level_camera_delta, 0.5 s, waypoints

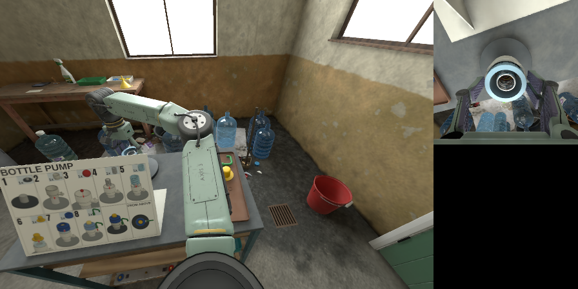R -387 448 474, 0 100 0, -99 0 16, 81. Base. Camera 584, 0 65 76, 100 0 0

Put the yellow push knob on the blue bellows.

R506473501500500500499 B500500500
